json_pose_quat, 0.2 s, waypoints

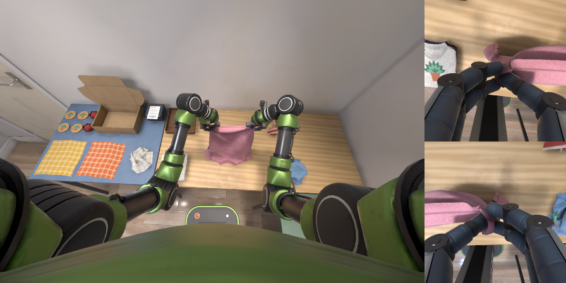R 529 -219 332, 21 0 -98, 0 -100 0, 0, tips 0 -12 143, 12 -1 144, -12 -1 144. L 527 17 332, 14 1 -99, 0 -100 0, 0, tips 0 12 143, 12 1 145, -12 1 145. Base. Head 0 63. Camera 97 -1 1023, 45 0 -89, 0 -100 0
{"right": {"position": [0.529, -0.219, 0.332], "rotation": [0.000, 0.995, 0.002, 0.103], "gripper": 0.000, "thumb": [0.000, -0.012, 0.143], "index": [0.012, -0.001, 0.144], "middle": [-0.012, -0.001, 0.144]}, "left": {"position": [0.527, 0.017, 0.332], "rotation": [0.003, -0.998, -0.001, -0.068], "gripper": 0.000, "thumb": [0.000, 0.012, 0.143], "index": [0.012, 0.001, 0.145], "middle": [-0.012, 0.001, 0.145]}, "base": [0.000, 0.000, 0.000], "head": [0.001, 1.099]}

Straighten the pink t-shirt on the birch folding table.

{"right": {"rotation": [0.000, 0.995, 0.002, 0.101], "thumb": [0.000, 0.012, 0.129], "index": [0.012, -0.019, 0.134], "middle": [-0.012, -0.019, 0.133]}, "left": {"position": [0.527, 0.016, 0.331], "rotation": [0.003, -0.998, -0.001, -0.067], "thumb": [0.000, -0.013, 0.129], "index": [0.012, 0.019, 0.133], "middle": [-0.012, 0.019, 0.133]}, "base": [0.000, 0.000, -0.001], "head": [0.008, 1.099]}
